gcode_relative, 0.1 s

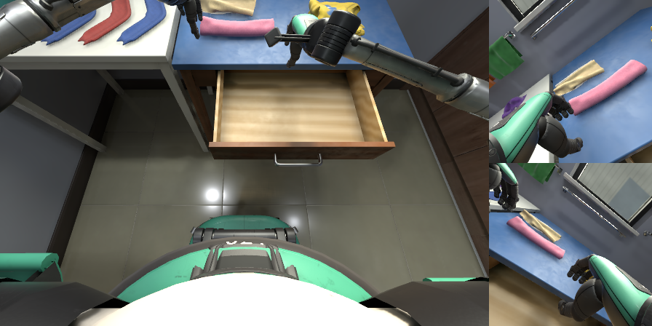R 632 -129 826, 34 6 -94, 94 -1 34, 48, tips 15 15 124, 21 78 125, 4 78 125, -13 79 122, -28 81 109. L 737 140 834, 15 -6 -99, -99 1 -15, 48, tips 14 -15 125, 21 -78 125, 4 -78 125, -12 -79 122, -28 -80 109. Base. Head 0 56. Camera 163 0 1178, 36 0 -93, 0 -100 0

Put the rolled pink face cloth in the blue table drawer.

T1 G91 G1 X14.8 Y4.6 Z-0.4 A0.3 B1.1 C0.1 S48.0
T2 G91 G1 X6.3 Y-1.9 Z-0.5 A0.0 B0.0 C0.0 S48.2
